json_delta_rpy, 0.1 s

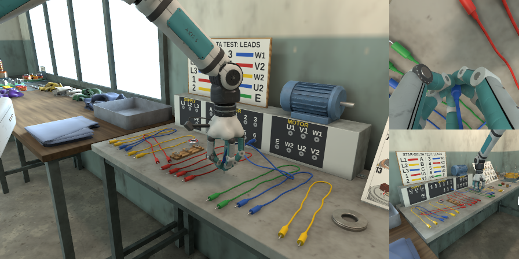R 677 -29 57, 0 -1 -100, 98 18 0, 7, tips 0 -9 140, 9 -6 145, 10 10 144, -8 8 142, -8 -3 145. Camera 290 -667 403, 40 86 -31, 91 -42 -1

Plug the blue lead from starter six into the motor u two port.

{"arm": {"position": {"x": 0.1, "y": 0.4, "z": 2.7}, "grip": 0.03}}
